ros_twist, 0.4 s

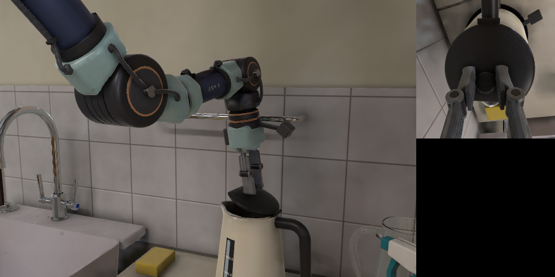R 551 -163 266, 9 -13 -99, -97 21 -12, 23. Camera -201 -363 486, 92 37 -15, 37 -93 0

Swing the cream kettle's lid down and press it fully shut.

twist: {linear: {x: -0.010, y: 0.028, z: -0.093}, angular: {x: -0.05, y: 0.00, z: 0.00}}
gripper: {position: 0.019}
